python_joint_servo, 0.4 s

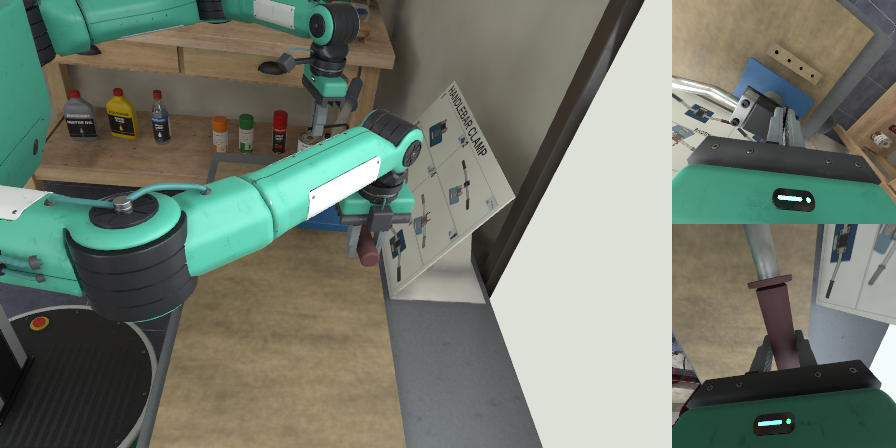R joints 100 19 -98 65 -80 89 127, 729 -113 147, 0 -1 -100, 99 16 -1, 32. L joints 96 36 -85 86 99 -98 -109, 649 189 190, -5 -6 -100, -36 93 -4, 5. Torso joints 562. Base. Camera 589 -689 699, 11 75 -65, 99 -4 13
right.servo_j([1.737, 0.327, -1.716, 1.138, -1.398, 1.562, 2.211])
right.gripper.move(0.032)
left.servo_j([1.681, 0.634, -1.478, 1.498, 1.722, -1.716, -1.894])
left.gripper.move(0.005)
torso.move(0.562)
base.move(0.000, 0.000, 0.000)

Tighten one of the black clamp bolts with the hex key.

right.servo_j([1.736, 0.324, -1.717, 1.135, -1.400, 1.561, 2.213])
right.gripper.move(0.000)
left.servo_j([1.682, 0.673, -1.488, 1.503, 1.707, -1.765, -2.235])
left.gripper.move(0.000)
torso.move(0.563)
